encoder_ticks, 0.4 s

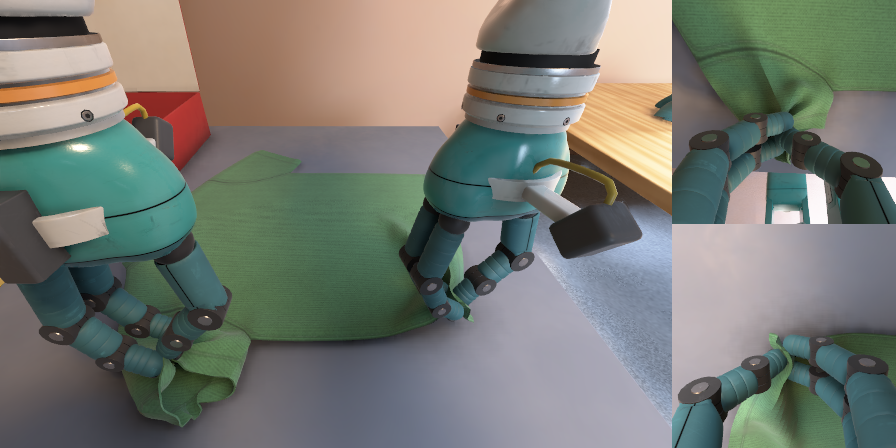R joints 127 33 -138 115 -68 28 156, 356 -104 832, -7 0 -100, -19 98 2, 0, tips 0 -6 142, 12 8 144, -12 7 144. L joints 117 46 -122 129 -94 46 10, 302 114 849, -5 0 -100, 0 -100 0, 0, tips 0 2 142, 12 -1 143, -12 -6 145. Torso joints 472. Base. Head 0 38. Camera 194 0 1036, 79 0 -62, 0 -100 0
3491,2419,479,3357,1278,2369,3825,0,0,-6,142,12,8,144,-12,7,144,3377,2574,663,3518,983,2568,2161,0,0,2,142,12,-1,143,-12,-6,145,472,0,0,2048,2047,2481

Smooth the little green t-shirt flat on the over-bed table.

3465,2460,528,3322,1347,2451,3735,0,0,9,134,12,-5,138,-12,-5,139,3399,2601,682,3473,1116,2592,2026,0,0,-12,134,12,8,138,-12,8,138,472,0,0,2048,2045,2481
